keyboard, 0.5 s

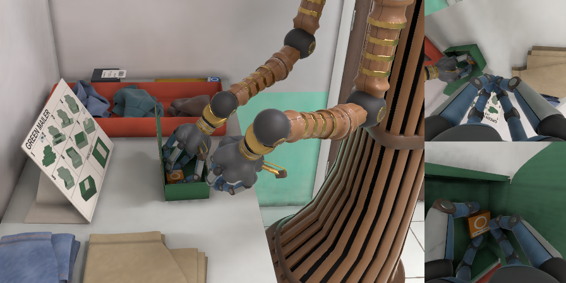R -122 928 1305, -62 78 -13, -68 -45 58, 44, tips 0 -60 179, 0 -8 168, -7 3 170, -60 0 179. L 29 778 1040, -39 83 40, 51 55 -66, 0, tips 0 7 179, 11 -1 181, 3 -12 181, -7 -4 179. Base. Camera 976, 1 53 85, 100 -2 0

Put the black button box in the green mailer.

R> d57 r79 w45 l2 x15
